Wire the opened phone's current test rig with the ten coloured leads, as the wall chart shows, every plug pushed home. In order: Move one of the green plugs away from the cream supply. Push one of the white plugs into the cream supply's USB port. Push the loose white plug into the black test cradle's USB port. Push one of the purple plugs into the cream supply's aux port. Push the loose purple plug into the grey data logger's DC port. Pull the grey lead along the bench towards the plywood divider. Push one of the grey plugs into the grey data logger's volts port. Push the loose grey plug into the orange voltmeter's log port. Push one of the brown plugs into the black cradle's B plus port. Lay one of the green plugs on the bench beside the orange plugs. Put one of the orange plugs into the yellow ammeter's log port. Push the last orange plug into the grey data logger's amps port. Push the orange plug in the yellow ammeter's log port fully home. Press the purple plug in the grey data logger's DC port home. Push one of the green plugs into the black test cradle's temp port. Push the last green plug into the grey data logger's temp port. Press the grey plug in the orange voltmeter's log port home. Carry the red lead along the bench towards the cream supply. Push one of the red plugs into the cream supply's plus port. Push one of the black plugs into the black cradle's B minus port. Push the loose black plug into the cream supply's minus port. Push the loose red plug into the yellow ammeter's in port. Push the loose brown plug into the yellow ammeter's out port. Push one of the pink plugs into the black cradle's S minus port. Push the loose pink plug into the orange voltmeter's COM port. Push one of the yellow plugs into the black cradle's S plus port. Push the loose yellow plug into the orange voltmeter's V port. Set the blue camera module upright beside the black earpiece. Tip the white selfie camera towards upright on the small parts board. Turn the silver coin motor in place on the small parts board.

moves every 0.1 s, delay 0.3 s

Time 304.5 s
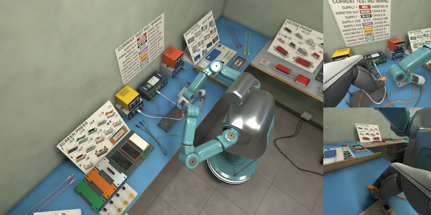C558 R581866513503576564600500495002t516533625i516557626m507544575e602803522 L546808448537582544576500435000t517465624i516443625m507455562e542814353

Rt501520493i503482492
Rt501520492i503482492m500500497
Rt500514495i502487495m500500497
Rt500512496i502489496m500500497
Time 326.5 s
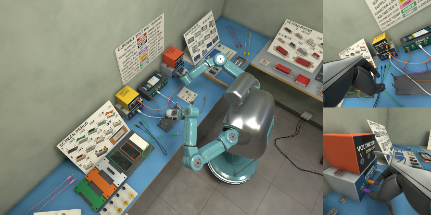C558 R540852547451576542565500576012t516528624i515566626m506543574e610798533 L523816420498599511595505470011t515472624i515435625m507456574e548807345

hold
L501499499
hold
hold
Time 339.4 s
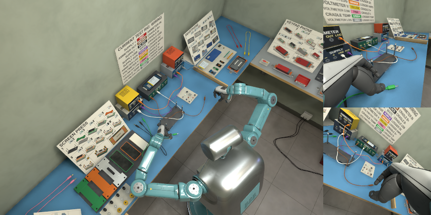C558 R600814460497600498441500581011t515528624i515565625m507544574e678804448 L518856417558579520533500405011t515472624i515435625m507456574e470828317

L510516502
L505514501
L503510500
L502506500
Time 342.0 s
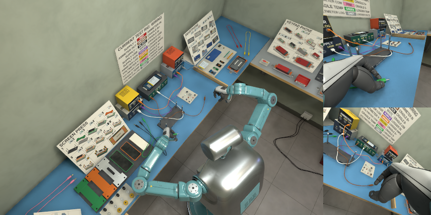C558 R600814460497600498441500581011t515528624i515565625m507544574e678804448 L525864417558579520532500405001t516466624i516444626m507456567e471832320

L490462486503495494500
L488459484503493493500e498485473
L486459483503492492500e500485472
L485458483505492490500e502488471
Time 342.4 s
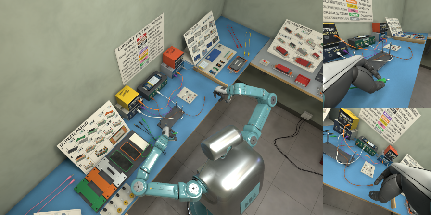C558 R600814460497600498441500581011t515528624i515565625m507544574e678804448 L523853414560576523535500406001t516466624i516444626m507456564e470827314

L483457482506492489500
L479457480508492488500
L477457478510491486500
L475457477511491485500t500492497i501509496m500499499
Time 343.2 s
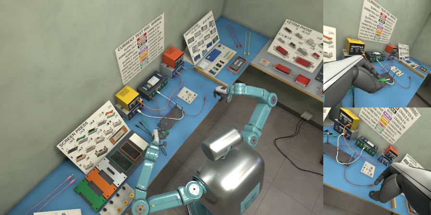C558 R600814460497600498441500581011t515528624i515565625m507544574e678803448 L506813397572543554559502420001t516466624i516445625m507455563e474821285

L480457482509493489500
L481458484508495490500
L482458486507496492500
L484457488507496493500
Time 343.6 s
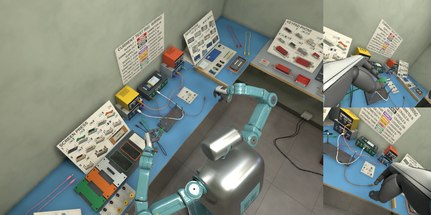C558 R600814460497600498441500581011t515528624i515565625m507544574e678803448 L498796390571523566568501427001t516466624i516445625m507455562e478820275

L485458489506497494500t501491497
L486458490506497495500t501489497i502510497e497493506
L486458491506498495500t501487496i502512496e496491508
L487458491505498495500t501490497i502510496
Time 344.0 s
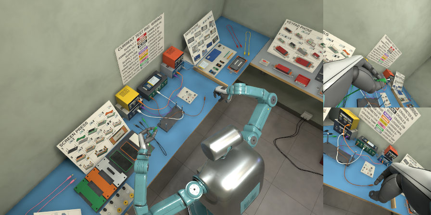C558 R600814460497600498441500581011t515528624i515565625m507544574e678803448 L489775384568507573573500431001t516466624i516445625m507455562e478818275

L488460492505497495500t501488496i502512495
L490461493505497496500t501487495i502514494
L493462493505497497500t502485495i503516494
L495465495504496497500t502483494i503517493
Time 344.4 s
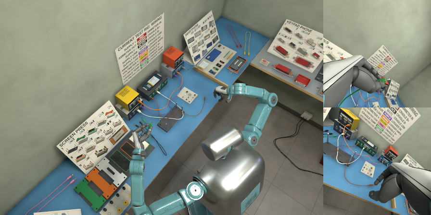C558 R600814460497600498441500581011t515528624i515565625m507544574e678803448 L484759381566498575575500433001t516465624i516445625m507455562e477815280

L496466497504496497500
L497467498504496497500t501486495i501514494e500484512
L499469498504496498500t502484494i503516493
L500470498503496498500t502486495i503514494
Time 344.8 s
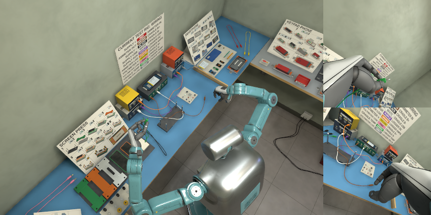C558 R600814460497600498441500581011t515528624i515565625m507544574e678803448 L481743378562490577578500437000t516465624i517445625m507455562e475809287

L500470498503497498500t501491498i502509497
L500470499504497498500t501493499i501507498
L500470499504496498500
L500470499503496498500t501493498
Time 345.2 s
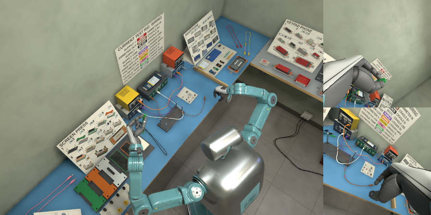C558 R600814460497600498441500581011t515528624i515565625m507544574e678804448 L481730378558484580581501441000t516465624i517445625m507455562e475802292

L500470499503496498500i501508497
L500470499503496498500
L500470499503496498500
L500470499504496498500
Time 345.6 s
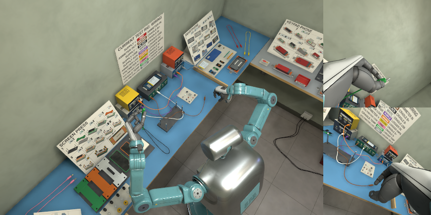C558 R600814460497600498441500581011t515528624i515565625m507544574e678804448 L480715377553478582584501446001t516466624i516444626m507455562e477795298

L500471499504496497500
L500470499503496497500
L500470499503496498500
L500470499503496498500t501491497i501508497
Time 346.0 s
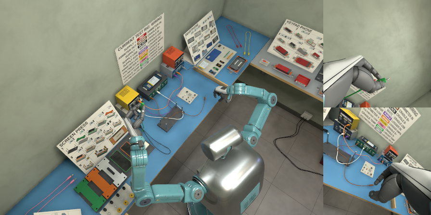C558 R600814460497600498441500581011t515528624i515565625m507544574e678804448 L480703377548473584587501451001t516466624i516444625m507455562e480786303

L500472499503496498500t501489497i502510497
L500476499503497499500t501488496i502512496
L500482500503498499500t501490497i502510497
L499490500t501493498i501508497
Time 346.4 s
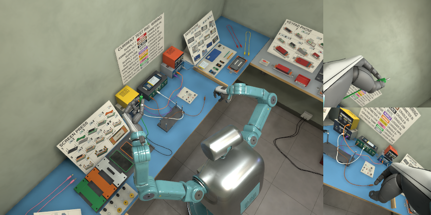C558 R600814460497600498441500581011t515528624i515565625m507544574e678804448 L480691376543469585589500455001t516466624i516444625m507455562e486777308

hold
hold
Lt500493498
hold
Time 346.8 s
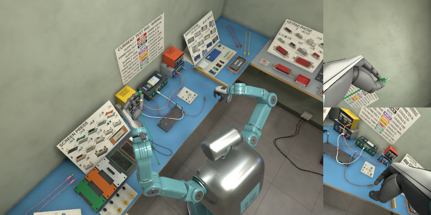C558 R600814460497600498441500581011t515528624i515565625m507544574e678804448 L479685376541466585590500457001t516465624i516444626m507455562e489773310

hold
hold
hold
hold
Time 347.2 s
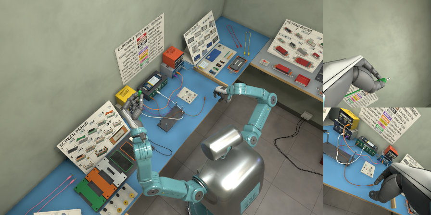C558 R600814460497600498441500581011t515528624i515565625m507544574e678804448 L479685376541466585590500457001t516466624i516444625m507455562e489773310

hold
hold
hold
hold
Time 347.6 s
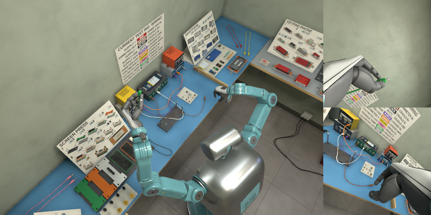C558 R600814460497600498441500581011t515528624i515565625m507544574e678804448 L479685376541466585590500457001t516466624i516444625m507455562e489773310

hold
hold
hold
hold
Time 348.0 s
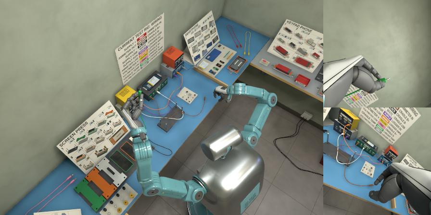C558 R600814460497600498441500581011t515528624i515565625m507544574e678804448 L479685376541466585590500457001t516466624i516444625m507455562e489773310

hold
hold
hold
hold
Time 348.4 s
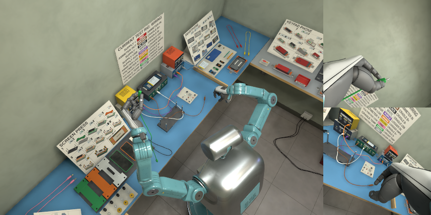C558 R600814460497600498441500581011t515528624i515565625m507544574e678804448 L479685376541466585590500457001t516466624i516444625m507455562e489773310

hold
hold
hold
hold
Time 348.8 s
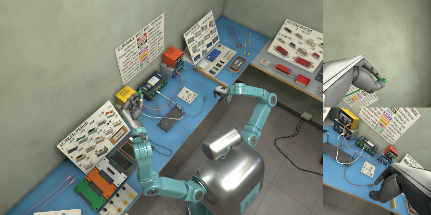C558 R600814460497600498441500581011t515528624i515565625m507544574e678804448 L479685376541466585590500457001t516466624i516444625m507455562e489773310

hold
hold
hold
hold
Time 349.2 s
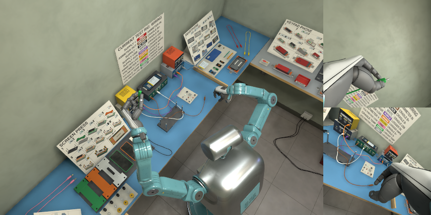C558 R600814460497600498441500581011t515528624i515565625m507544574e678804448 L479685376541466585590500457001t516466624i516444625m507455562e489773310

hold
hold
hold
hold
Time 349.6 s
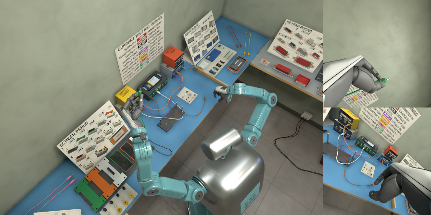C558 R600814460497600498441500581011t515528624i515565625m507544574e678804448 L479685376541466585590500457001t516466624i516444625m507455562e489773310

hold
hold
hold
hold
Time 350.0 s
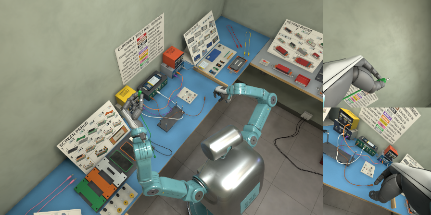C558 R600814460497600498441500581011t515528624i515565625m507544574e678804448 L479685376541466585590500457001t516466624i516444625m507455562e489773310

hold
hold
hold
hold
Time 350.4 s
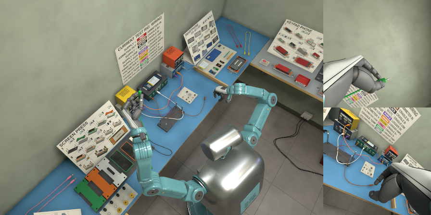C558 R600814460497600498441500581011t515528624i515565625m507544574e678804448 L479685376541466585590500457001t516466624i516444625m507455562e489773310

hold
hold
hold
hold
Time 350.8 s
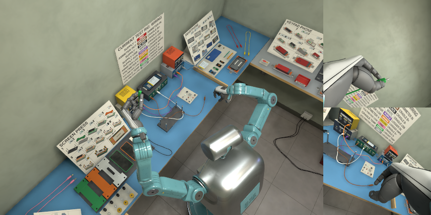C558 R600814460497600498441500581011t515528624i515565625m507544574e678804448 L479685376541466585590500457001t516466624i516444625m507455562e489773310

hold
hold
hold
hold
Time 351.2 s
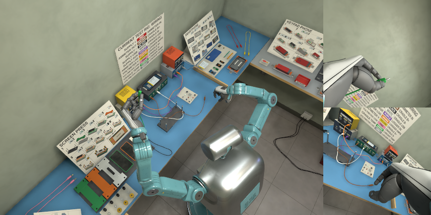C558 R600814460497600498441500581011t515528624i515565625m507544574e678804448 L479685376541466585590500457001t516466624i516444625m507455562e489773310

hold
hold
hold
hold
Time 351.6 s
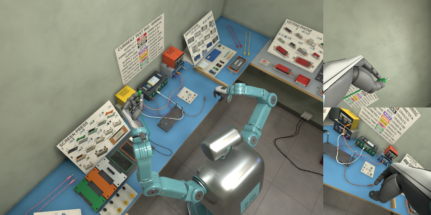C558 R600814460497600498441500581011t515528624i515565625m507544574e678804448 L479685376541466585590500457001t516466624i516444625m507455562e489773310

hold
hold
hold
hold
